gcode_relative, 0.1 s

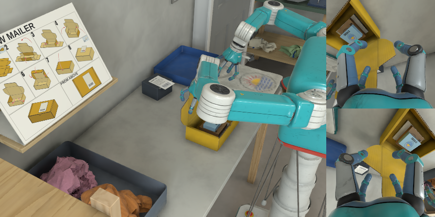R 431 -110 1027, 30 13 -94, 26 94 21, 73, tips 0 -44 123, 42 0 123, 0 42 123, -42 0 123. L 457 167 1025, 26 -17 -95, -8 98 -19, 80, tips 0 47 123, 46 0 123, 0 -46 123, -46 0 123. Base. Camera 49 1289 1868, 35 -73 -59, -90 -44 1

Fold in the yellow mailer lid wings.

T1 G91 G1 X2.5 Y-0.1 Z-13.6 A0.0 B0.0 C-0.2 S80.0
T2 G91 G1 X2.4 Y-0.3 Z-13.9 A0.0 B0.0 C0.0 S80.3
